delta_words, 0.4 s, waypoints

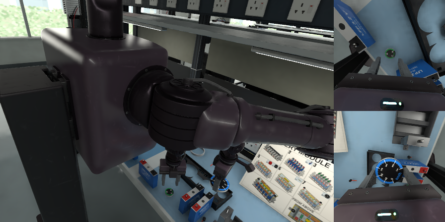R 279 621 556, 0 100 0, -61 0 -79, 79. L 77 688 594, -1 100 0, 100 1 6, 50. Base. Camera 764, 4 48 88, 100 -9 0

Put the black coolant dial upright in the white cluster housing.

R right 0 close 10 L right 3 down 59 away 1 ccw 4
